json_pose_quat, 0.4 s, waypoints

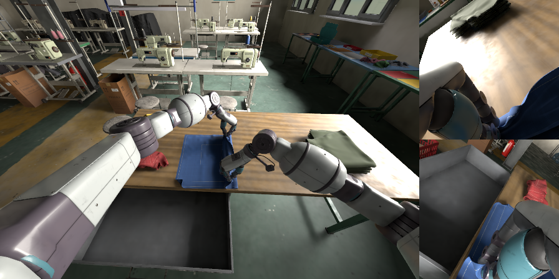R 532 -98 866, -1 -1 -100, -2 100 -1, 0, tips 20 50 153, 31 62 155, 8 61 154. L 848 -115 860, 0 0 -100, 3 100 0, 0, tips 22 -46 154, 30 -62 155, 11 -61 155. Base. Head 0 45. Camera 184 0 1471, 71 0 -71, 0 -100 0
{"right": {"position": [0.532, -0.098, 0.866], "rotation": [0.004, 0.011, -1.000, 0.005], "gripper": 0.000, "thumb": [0.020, 0.050, 0.153], "index": [0.031, 0.062, 0.155], "middle": [0.008, 0.061, 0.154]}, "left": {"position": [0.848, -0.115, 0.860], "rotation": [0.001, 0.014, 1.000, 0.002], "gripper": 0.000, "thumb": [0.022, -0.046, 0.154], "index": [0.030, -0.062, 0.155], "middle": [0.011, -0.061, 0.155]}, "base": [0.000, 0.000, 0.000], "head": [0.000, 0.786]}

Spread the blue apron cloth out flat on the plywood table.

{"right": {"position": [0.532, -0.076, 0.846], "rotation": [0.003, 0.012, -1.000, 0.005], "thumb": [0.026, 0.086, 0.135], "index": [0.028, 0.036, 0.142], "middle": [0.008, 0.048, 0.147]}, "left": {"position": [0.849, -0.099, 0.844], "rotation": [0.000, 0.011, 1.000, 0.002], "thumb": [0.026, -0.086, 0.135], "index": [0.028, -0.036, 0.142], "middle": [0.007, -0.049, 0.148]}}
